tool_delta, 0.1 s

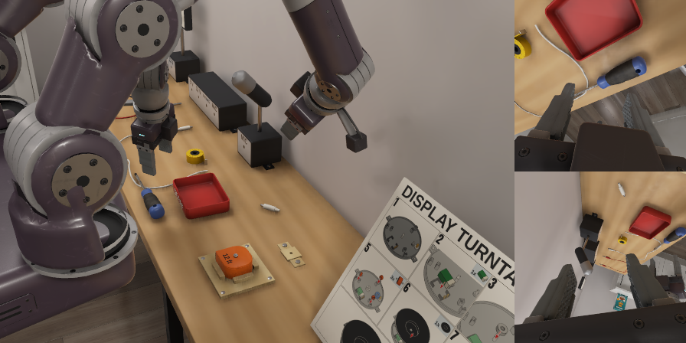R 86 431 888, -16 66 73, -70 45 -56, 62. L -202 602 1039, -4 96 27, -36 24 -90, 62. Base. Camera 1589, 1 52 85, 100 -1 0

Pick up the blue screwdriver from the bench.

R496489505502500474500 L495506510504491532500 B500500500
